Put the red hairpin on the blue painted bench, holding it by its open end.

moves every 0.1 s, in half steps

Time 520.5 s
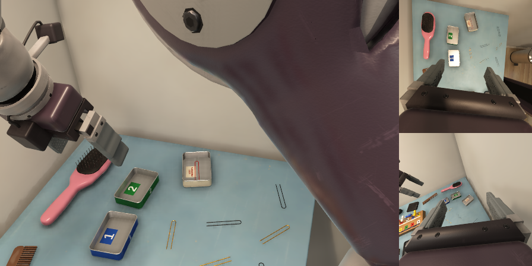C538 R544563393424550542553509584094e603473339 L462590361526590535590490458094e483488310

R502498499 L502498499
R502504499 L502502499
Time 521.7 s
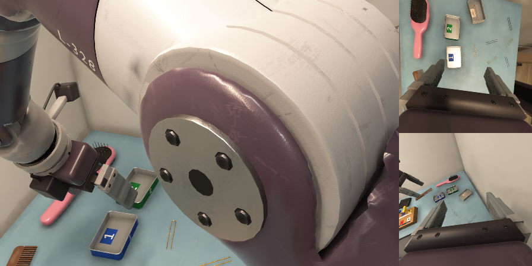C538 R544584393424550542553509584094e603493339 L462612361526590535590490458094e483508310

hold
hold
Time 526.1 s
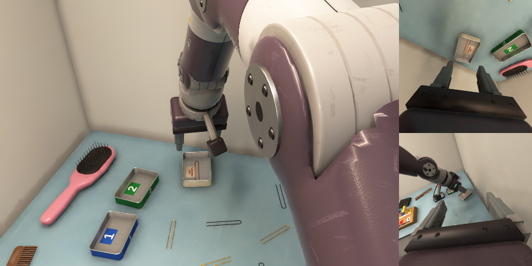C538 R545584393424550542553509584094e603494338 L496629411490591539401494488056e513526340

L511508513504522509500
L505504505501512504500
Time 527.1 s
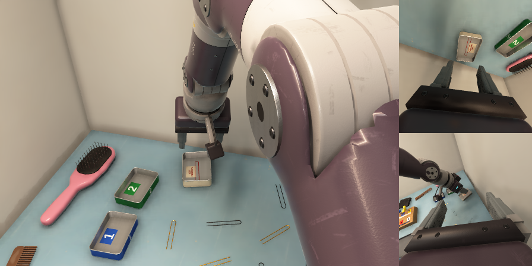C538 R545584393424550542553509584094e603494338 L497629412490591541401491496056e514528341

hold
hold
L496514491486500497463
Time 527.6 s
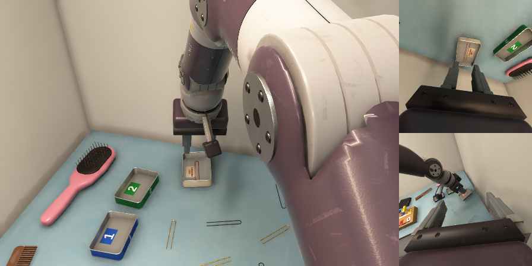C538 R545584393424550542553509584094e603494338 L496633410492595531400493497019e513532342

L494536484463500491500
L496536484463500491500
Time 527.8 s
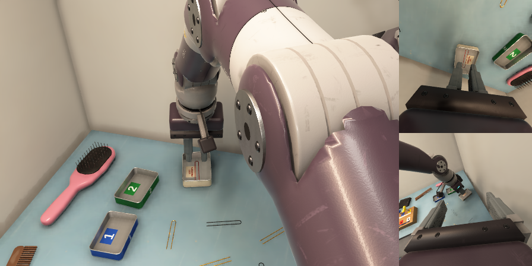C538 R545584393424550542553509584094e603494338 L496637409496598517400496498019e511539345

L498538485467500492500
L499538487479500495500
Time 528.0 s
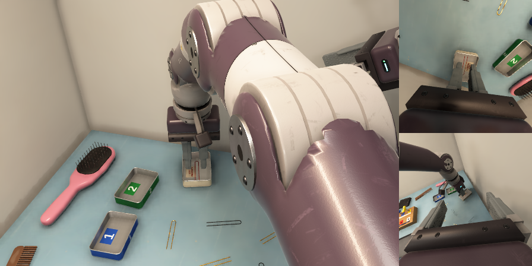C538 R545584393424550542553509584094e603494338 L495641408499600504400499498019e510549347

L500536492490500498500
L499526496
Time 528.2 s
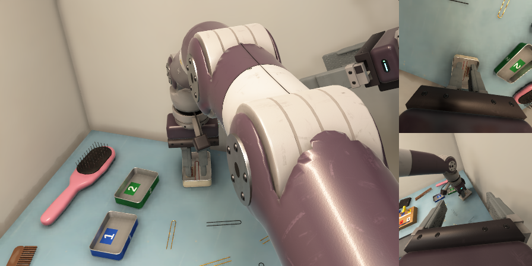C538 R545584393424550542553509584094e603494338 L495646407500600499400500498019e510555348

L500516498
L500508498
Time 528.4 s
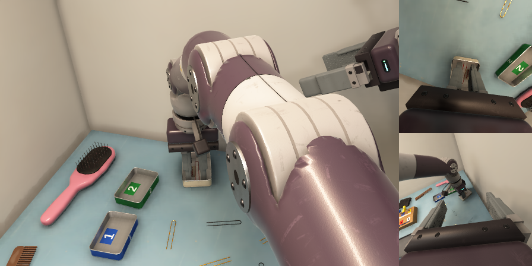C538 R545584393424550542553509584094e603494338 L495648407500600499400500498019e510558348

hold
hold
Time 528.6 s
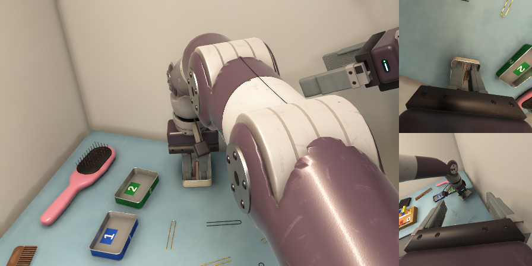C538 R545584393424550542553509584094e603494338 L495648407500600499400500498019e510558348

hold
hold
L502500499
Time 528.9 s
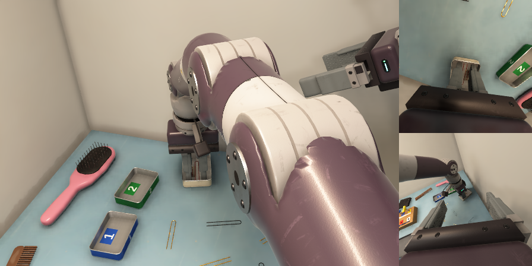C538 R545584393424550542553509584094e603494338 L495648407500600499400500498019e510558348

L503502497
L501504496
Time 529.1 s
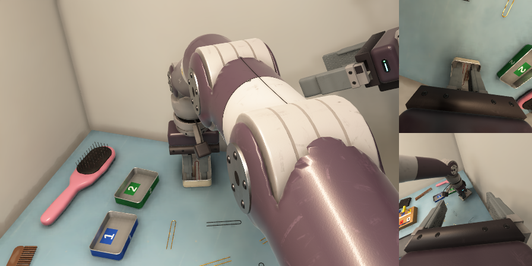C538 R545584393424550542553509584094e603494338 L496649407500600499400500498019e510558348

L500504498
L500506498
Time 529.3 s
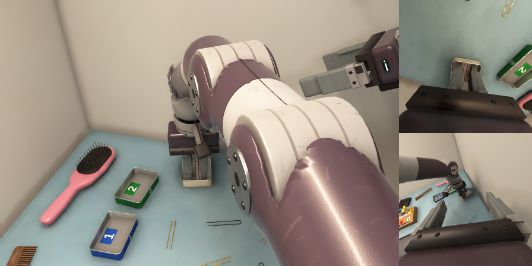C538 R545584393424550542553509584094e603494338 L495649407500600500400500498019e510559348

L500498498
hold
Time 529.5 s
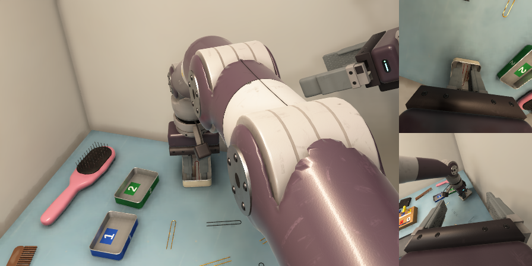C538 R545584393424550542553509584094e603494339 L496649407500600499400500498019e510559348

L500498498
hold
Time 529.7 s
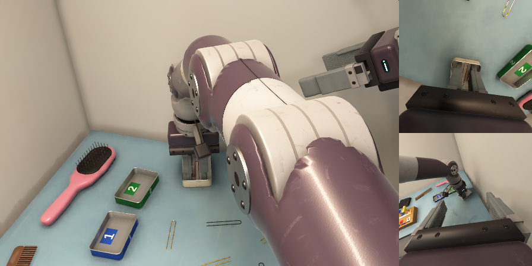C538 R545584393424550542553509584094e603494339 L495649407500600499400500498019e510559348

hold
hold
L500498498500500500497
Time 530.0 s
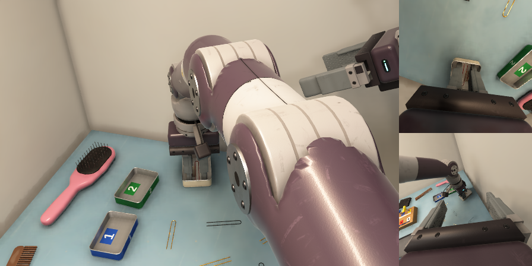C538 R545584393424550542553509584094e603494338 L496649407500600499400500498019e510559348

L500498498500500500496
hold
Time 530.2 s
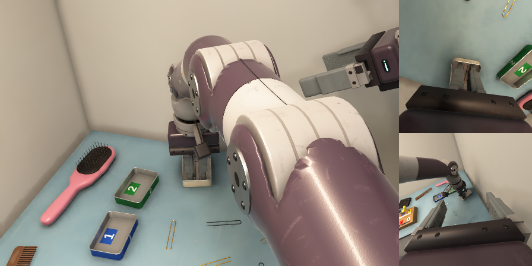C538 R545584393424550542553509584094e603494338 L496649407500600499400500498015e510559348

L500498498502500500497
hold
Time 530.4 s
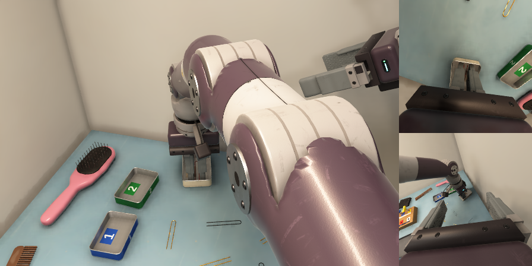C538 R545584393424550542553509584094e603494338 L496649407500600500400500498012e510558348

L500498498500500500497
hold
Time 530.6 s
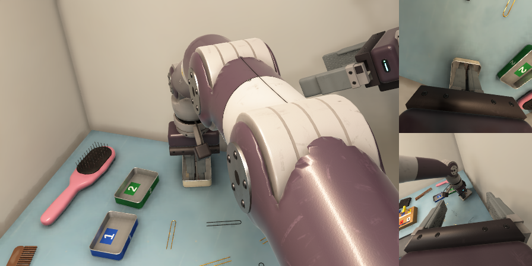C538 R545584393424550542553509584094e603494338 L496649407500600500400500498008e510558348

L500498498500500500497
hold
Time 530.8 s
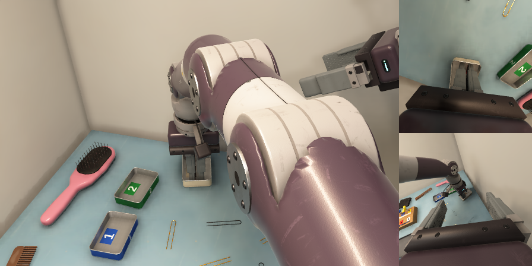C538 R545584393424550542553509584094e603494338 L495649407500600500400500498001e510558348

hold
L500500498500500500497
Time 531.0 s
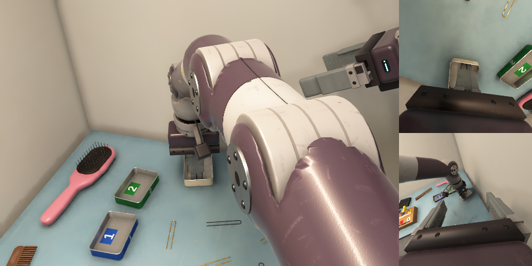C538 R545584393424550542553509584094e603494338 L496649407500600500400500498001e510558348

hold
hold
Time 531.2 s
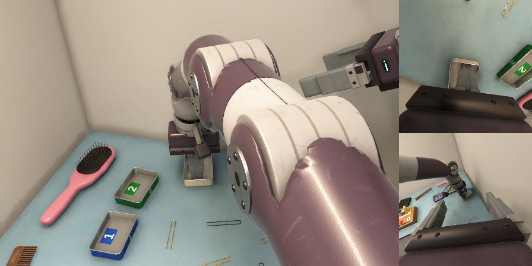C538 R545584393424550542553509584094e603494338 L496649407500600500400500498000e510558348

L500482498
L501464496
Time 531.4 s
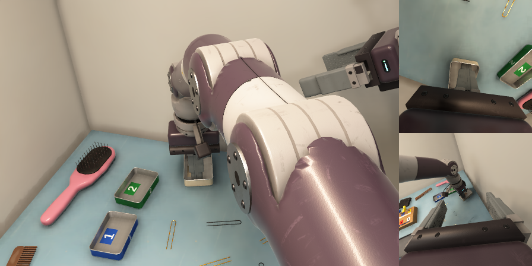C538 R545584393424550542553509584094e603494338 L496648407500600500400500498000e510557348

L503456495
L506460493
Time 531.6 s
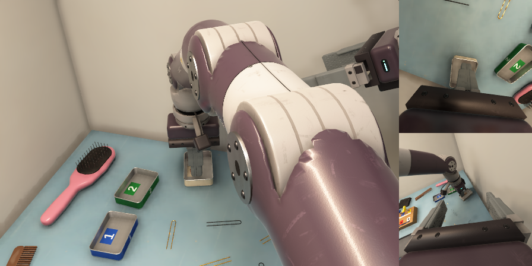C538 R545584393424550542553509584094e603494338 L496643407500600500400500498000e510552348

L505474495
hold
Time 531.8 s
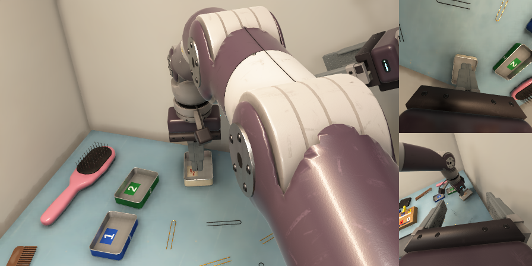C538 R545584393424550542553509584094e603494338 L496640406500600500400500498000e511549347

hold
hold
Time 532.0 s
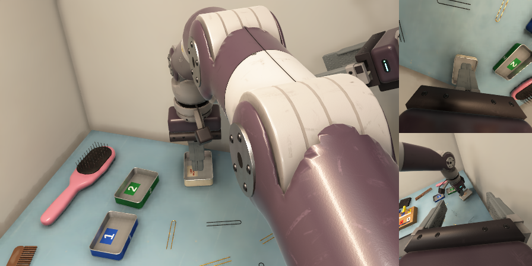C538 R545584393424550542553509584094e603494338 L496640406500600500400500498000e511549347

L517492488502490492500
L536486478504482484500
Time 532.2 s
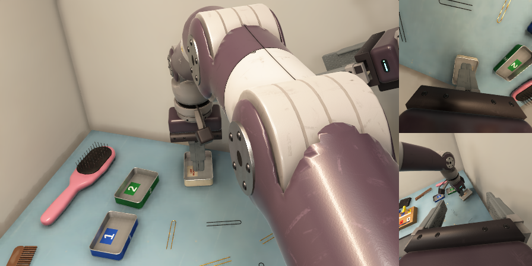C538 R545584393424550542553509584094e603494338 L498640406503600500400503495000e511547347

L548486473505478481500
L555490469506474477500
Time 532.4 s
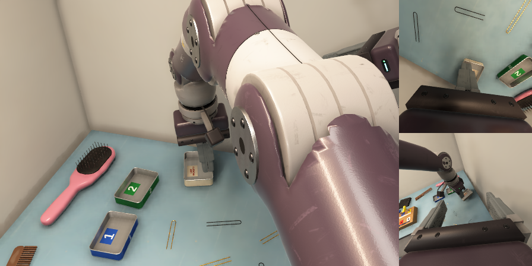C538 R545584393424550542553509584094e603494338 L503639403509600503401510487000e511541346

L558498467506472475500
Re500500500 L558506467506472475500e500466492
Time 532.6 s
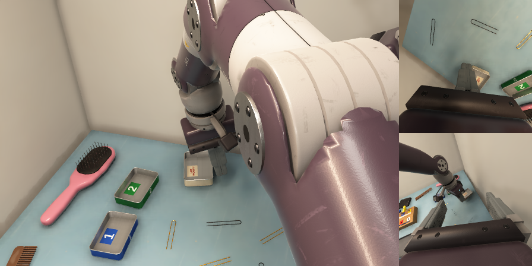C538 R545584393424550542553509584094e603494338 L509638399518598507405519477000e512537344

L555516470504472474500
L548526475506474475500
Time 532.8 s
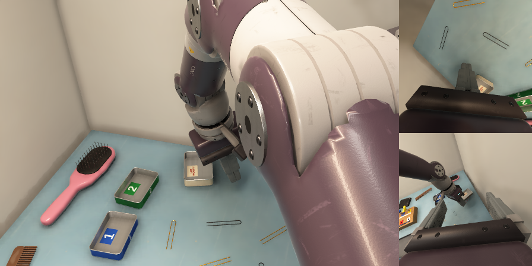C538 R545584393424550542553509584094e603494338 L515640396525596511410528467000e512534344

L532534481505480481500
L515532489503488488500
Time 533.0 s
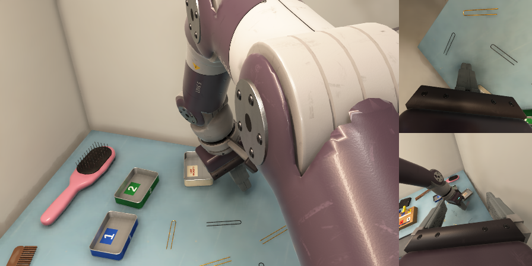C538 R545584393424550542553509584094e603494338 L519644395531594515415535461000e511536343

L508526492501494494500
L503516497
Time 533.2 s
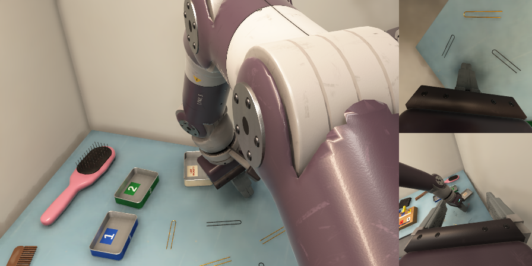C538 R545584393424550542553509584094e603494338 L520647394533593516417537459000e511538344

hold
hold
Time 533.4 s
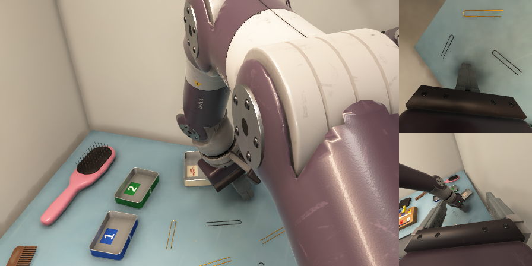C538 R545584393424550542553509584094e603494338 L520648394533593517417537459000e511539344

hold
L500500498500500500510
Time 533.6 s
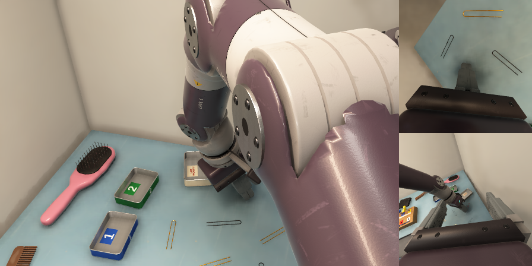C538 R545584393424550542553509584094e603494338 L520648394533593517417537459000e511539344

L500500498500500500509
hold
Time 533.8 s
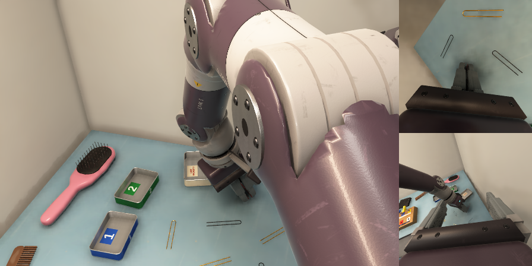C538 R545584393424550542553509584094e603494338 L520648394533593517417537459008e511539344

hold
L501488496
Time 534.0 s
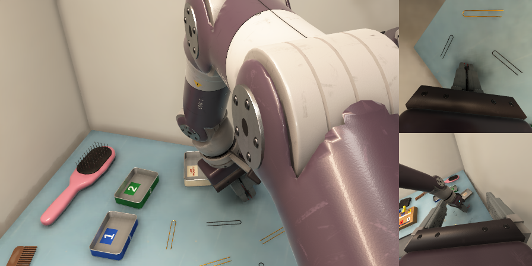C538 R545584393424550542553509584094e603494338 L520648394533593516417537459008e511539344

L501472496
L502450490500500500534
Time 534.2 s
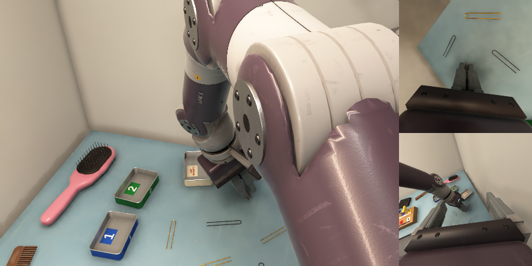C538 R545584393424550542553509584094e603494338 L520644393533593517417537459008e511537343

L503426478
L504412466500500500540
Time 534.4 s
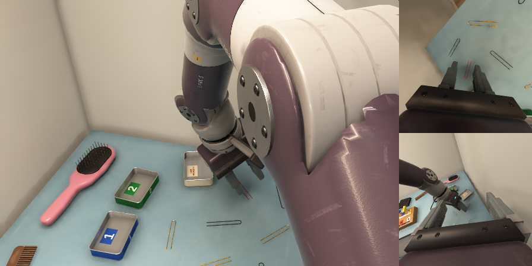C538 R545584393424550542553509584094e603494338 L520635391533593517417537459048e511529341

L505408456500500500540
L505422456499500498540
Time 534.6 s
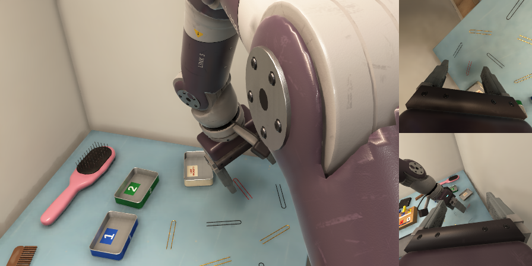C538 R545584393424550542553509584094e603494338 L521626386533593518417537459088e512519336

L505440462499502498517
L503464472498502500500
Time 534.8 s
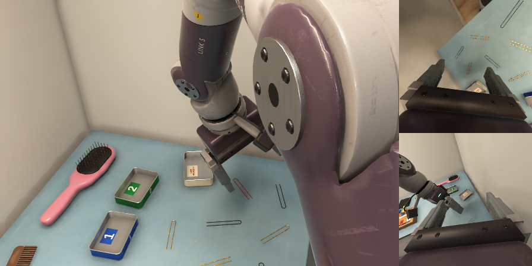C538 R545584393424550542553509584094e603494338 L521620382534593517417538459094e513513332

L501484486
hold
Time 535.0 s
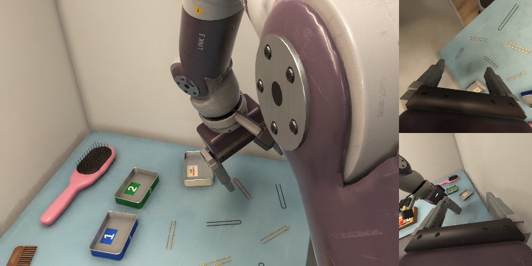C538 R545584393424550542553509584094e603494338 L521620381534593517417538459094e513511331

hold
hold
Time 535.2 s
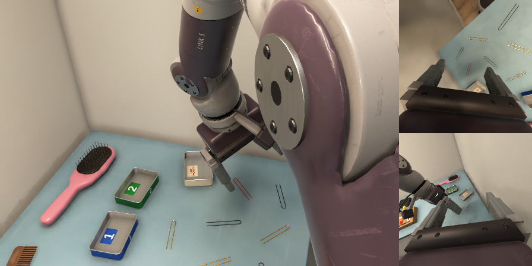C538 R545584393424550542553509584094e603494338 L521620381534593516417538459094e513511331

hold
hold
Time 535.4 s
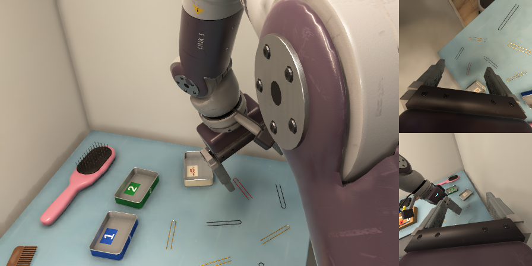C538 R545584393424550542553509584094e603494338 L521620381534593516417538459094e513511331

hold
hold
